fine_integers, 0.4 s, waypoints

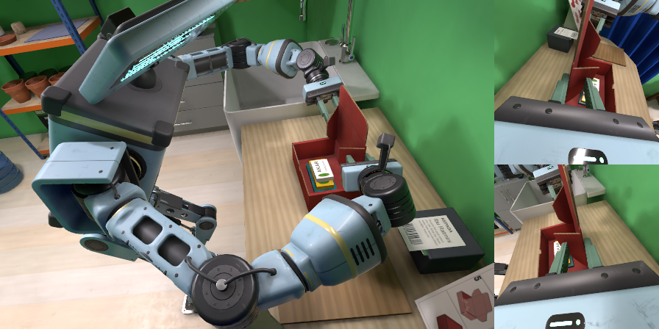R 632 -150 965, 9 91 -41, 100 -7 5, 29. L 622 33 961, 17 -90 -41, -99 -16 -6, 30. Base. Camera 415 -632 1460, -7 72 -69, 99 -3 -14
63174,-15015,96455,-15619,-15093,-10664,2928,62207,3309,96103,16398,-14526,11213,2973,0,0,0

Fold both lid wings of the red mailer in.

63861,-12276,96484,-15327,-15325,-10473,828,63098,573,96113,16124,-14737,11024,773,-72,-2,0
